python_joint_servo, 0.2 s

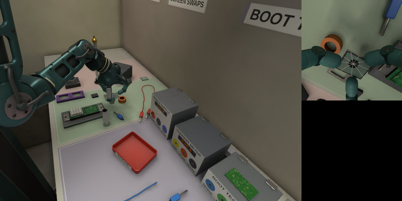R joints -46 -21 120 -33 -63 -127, 300 148 55, 13 10 -99, -99 0 -13, 37, tips 0 -25 134, 24 14 136, -24 14 136. Torso joints 814. Base. Camera 143 -403 468, 43 67 -61, 87 -49 7
arm.servo_j([-0.808, -0.366, 2.094, -0.568, -1.101, -2.213])
arm.gripper.move(0.037)
arm.move_thumb(0.000, -0.025, 0.134)
arm.move_index(0.024, 0.014, 0.136)
arm.move_middle(-0.024, 0.014, 0.136)
torso.move(0.814)
base.move(0.000, 0.000, 0.000)

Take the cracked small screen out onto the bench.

arm.servo_j([-0.663, -0.211, 1.950, -0.469, -1.077, -2.384])
arm.gripper.move(0.022)
arm.move_index(0.020, 0.011, 0.134)
arm.move_middle(-0.020, 0.012, 0.134)
